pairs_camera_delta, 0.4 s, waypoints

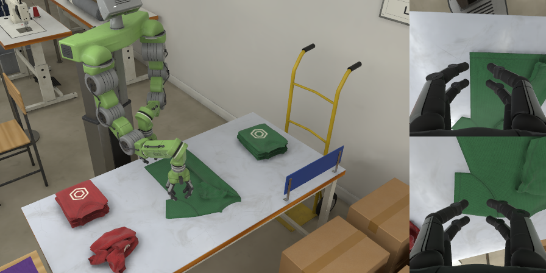R -111 260 1798, 1 82 57, 96 -16 22, 32, tips 18 -24 146, 18 24 146, -18 24 146, -18 -24 146. L -282 109 2043, 1 82 57, 80 -34 49, 32, tips 18 24 147, 18 -24 147, -18 -24 147, -18 24 146. Base. Camera 1322, -1 -82 -57

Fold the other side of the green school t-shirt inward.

R: position x=-41 y=+37 z=+11 rotation rx=+0.2 ry=+7.2 rz=+4.9 grip=-1 thumb thumb_x=+0 thumb_y=+0 thumb_z=+0 index index_x=+0 index_y=+0 index_z=+0 middle middle_x=+0 middle_y=+0 middle_z=+0 ring ring_x=+0 ring_y=+0 ring_z=+0 | L: position x=-3 y=+19 z=+18 rotation rx=-0.1 ry=-0.2 rz=+0.3 grip=+1 thumb thumb_x=+0 thumb_y=+0 thumb_z=+0 index index_x=+0 index_y=-1 index_z=+0 middle middle_x=+0 middle_y=+0 middle_z=+0 ring ring_x=+0 ring_y=+0 ring_z=+0 | base forward=+0 left=+0 turn_left=+0.0
